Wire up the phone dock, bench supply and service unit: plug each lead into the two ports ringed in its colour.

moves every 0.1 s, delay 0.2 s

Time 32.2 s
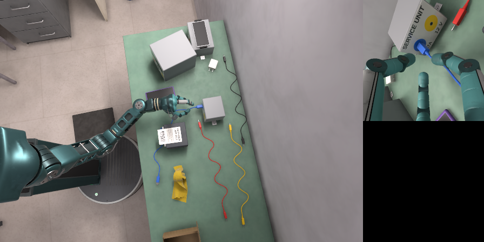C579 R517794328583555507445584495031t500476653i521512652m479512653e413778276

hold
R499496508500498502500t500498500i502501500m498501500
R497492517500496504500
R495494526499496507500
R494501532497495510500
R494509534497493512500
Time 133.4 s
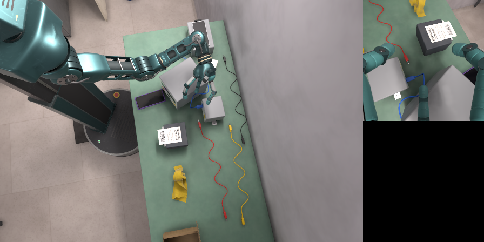C579 R525759326475566429420526554099t500442652i550529653m450529653e458740358

R502509456498511484500
R504509457499511483500
R505508458501510482500
R505506458502507482500
R505504459503503484500
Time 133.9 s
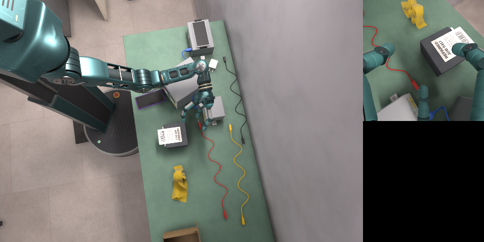C579 R524773301469565430435539565099t500442652i550529653m450529653e456744346

R503501462504497487500
R502498466504492488500
R503491476503491489500
R505484485501492490500
hold
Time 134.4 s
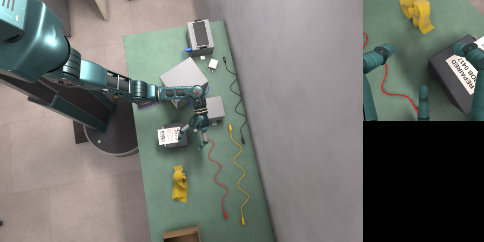C579 R520789281472570434435537566099t500442652i550529653m450529653e451749335

R509476499
hold
R509474500
R508475500500500490500
R503479498
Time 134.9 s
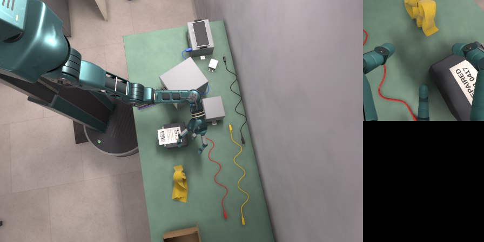C579 R519790278475570433431536563099t500442652i550529653m450529653e447752333

R499484496500500490500
R498486495
R498485496500499491500
R499483500
R499481503
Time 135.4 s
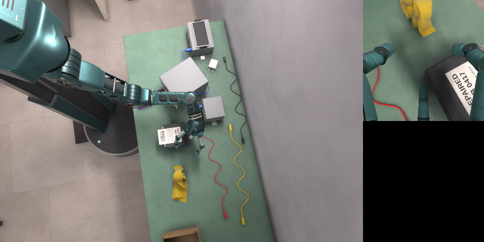C579 R515793277475571434431535563099t500442652i550529653m450529653e444753333

R499481504499500492500
R498483504
R496485505500500495500
R493486506
R490488507500500497500
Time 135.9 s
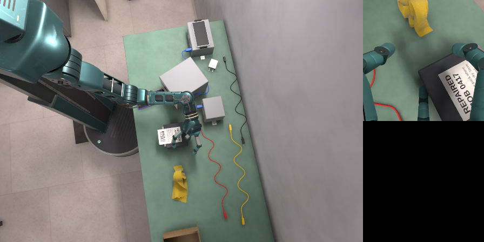C579 R513793278478571434432537563100t500442652i550529653m449530653e439756333

R488489507500500498500
R487491507m503498499
R486493507
R485494507501499501500
R485495507501498502500m505497500
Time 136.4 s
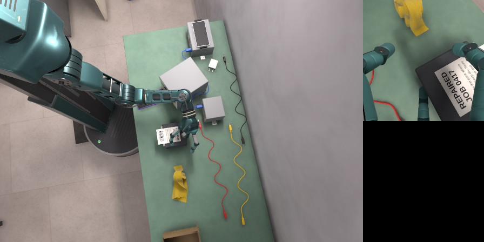C579 R510792280479572433434540564102t500442652i550529653m447531652e436757334

R484496507501498503500m506496500
R484496507m507496500
R486497505
Rm508495500
hold
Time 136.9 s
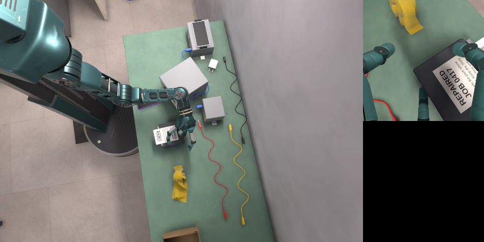C579 R507792282479572434434540564102t500442652i550529653m446531652e432759335

R492496502m509495501
hold
Rm509495501
hold
hold
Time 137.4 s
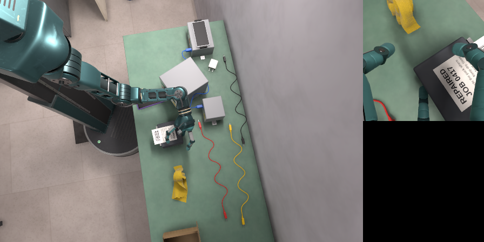C579 R505793283478572434433538564100t500442652i550529653m449530652e431759335

Rm507496500
hold
hold
Rm505497500
hold
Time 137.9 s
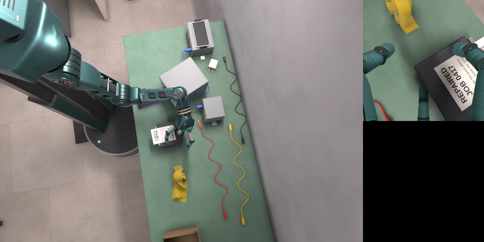C579 R505793283477572434432537564099t500441652i550529653m451528653e431759335

hold
Rm504498500
Rm503498500
hold
Rm502499500
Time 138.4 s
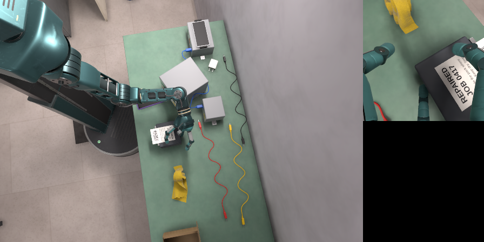C579 R504793283477572434432536563098t500441652i550529653m452528653e431759335

Rm501499500
R503490500
R509484501499500495500m501500500
R515477502500500493500m499500500
R516473503500500492500m498501500
R514470502m497502500
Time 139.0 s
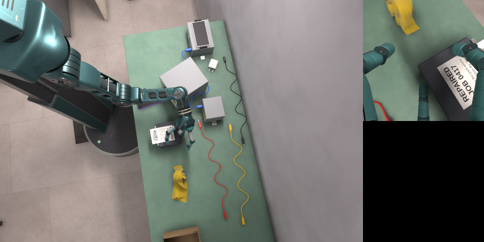C579 R506792283477571434432537563098t500441652i550529653m452527652e432759335

R510469501500500494500
R506468501500501494500
R504469501500502492500
R503472500501504490500
R504478499502506487500
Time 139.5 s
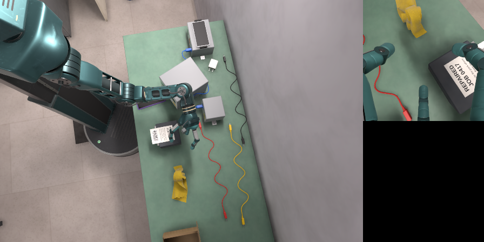C579 R510781283479572434434539564100t500441652i550529653m450529653e437757335

R504483498503508484500
R504487498503509482500
R504487497504510480500
R503487497504510480500
R503487497504510480500
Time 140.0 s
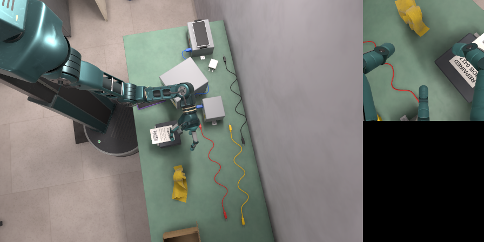C579 R512777282485579440451547574100t500441652i550529653m450529653e439756335

R504488497504511480500
R504488497504511480500
R504488497504510480500
R504488497504510480500
R504489496504510480500
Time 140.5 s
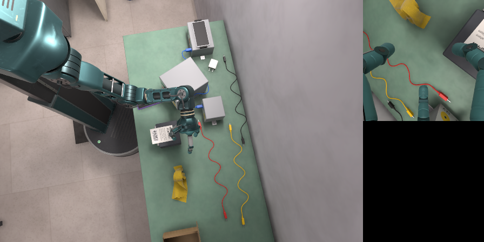C579 R514777281498586448481551584100t500441652i550529653m450529653e440755333

R504489496504510480500
R503489496504510480500
R503489496505511480500
R504489496505511481500
R504489497504510481500
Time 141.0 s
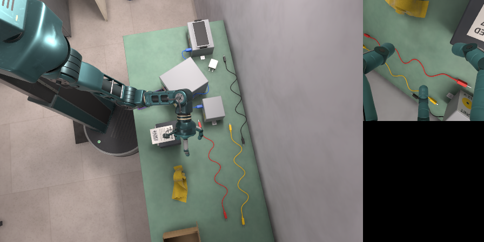C579 R515777278514588454512544589100t500441652i550529653m450529653e440756331

R504489497505510481500
R503490496505510481500
R503489496505510481500
R503489497505510482500
R503489496506511482500
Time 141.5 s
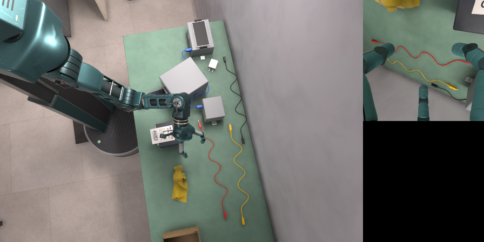C579 R517778276530586458540528587100t500441652i550529653m450529653e439756329

R503490496506511482500
R503489497506510482500
R503489497506510482500
R503489497506511482500
R503490497507511483500
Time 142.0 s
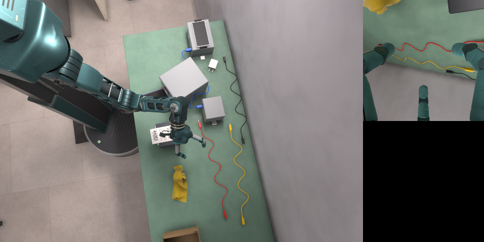C579 R519778275544581461561505579100t500441652i550529653m450529653e437757328

R502490496507510483500
R502489496507510483500
R502489497507511484500
R502490497508511484500
R502490497508511484500
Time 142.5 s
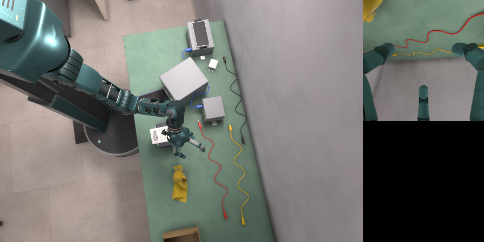C579 R520778273556573461574477564100t500441652i550529653m450529653e435757326

R502489497508511485500
R502489497508511485500
R501489497508511485500
R501490497508511485500
R501490498509511486500
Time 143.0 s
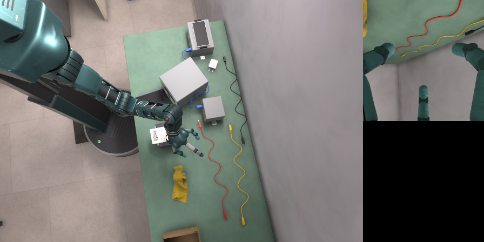C579 R522777271563566460577451541100t500441652i550529653m450529653e434758325

R501490498509511486500
R500490497510511486500
R500490497510511487500
R500490498510511487500
R500490498510512487500
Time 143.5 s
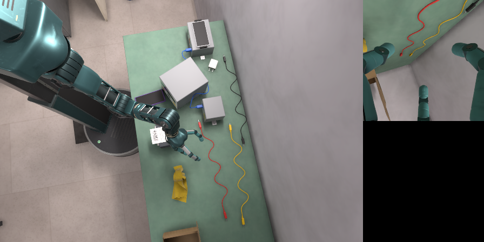C579 R522777270568560457570430514100t500441652i550529653m450529653e432758323

R500490498510512488500
R500490498510511489500
R500490497510511488500
R499491498511511488500
R498491498511512489500
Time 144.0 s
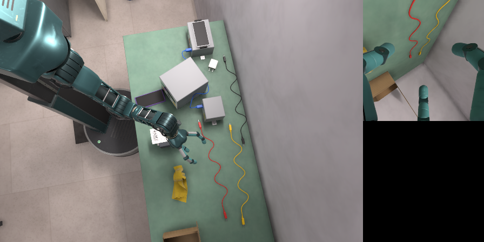C579 R522776269568556453556419484100t500441652i550529653m450529653e431758322

R499491498511512490500
R499491498511511490500
R499491498510510491500
R499492499509508492500
R499492499507506493500
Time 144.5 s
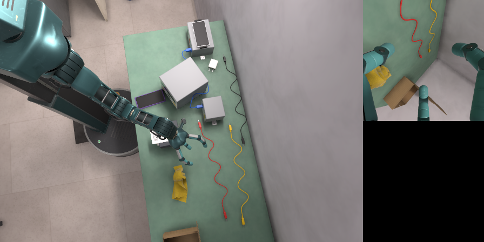C579 R522776268566556451537418456100t500441652i550529653m450529653e430758320

R498492499504505495500
hold
hold
hold
hold
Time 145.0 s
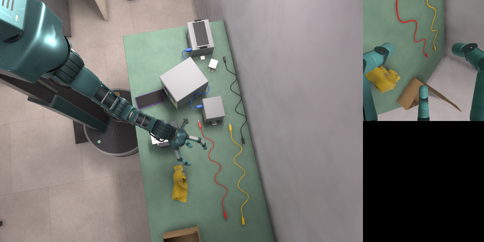C579 R522776268565558450528421445100t500441652i550529653m450529653e430758319

hold
R500492498
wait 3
R499492499502503496500
R499492499505506494500
R498492499508508493500
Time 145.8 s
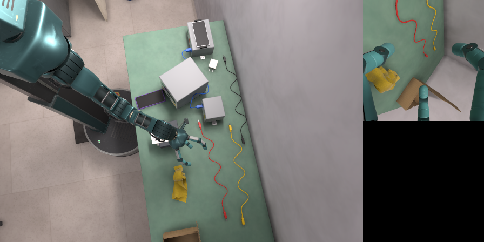C579 R522776268565558451528421445100t500441652i550529653m450529653e430758319

R498492499509509493500
R498492498511510493500
R498492499512511493500
R497492499512511493500
R497492499512511493500
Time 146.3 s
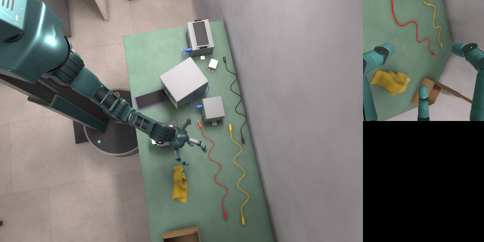C579 R521776267562561451512430430100t500441652i550529653m450529653e430758318

R497493499513511493500
R496493500513511493500
R496493499513512494500
R496494500513512494500
R496494500513511495500
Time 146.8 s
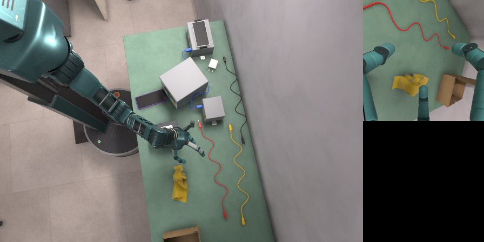C579 R520775267558567454490450414100t500441652i550529653m450529653e429758316

R496495500513511495500
R496495500513511495500
R495496500514511496500
R495496500514511496500
R496496500513512496500
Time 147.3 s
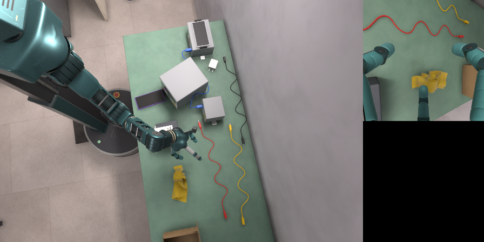C579 R518776268554575460468475409100t500441652i550529653m450529653e428758314

R495497501513512497500
R494497501514511497500
R494497501514511497500
R494498500514512497500
R495499500514512498500
